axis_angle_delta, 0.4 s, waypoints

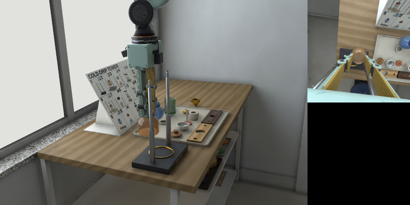R 955 202 178, 0 -1 -100, 0 -100 1, 47. Camera 482 1164 546, 40 -86 -31, -91 -41 -3

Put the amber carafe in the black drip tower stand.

position: -5.2 2.9 -1.9; rotation: 1.00 0.04 0.05 0.5; gripper: 3.8
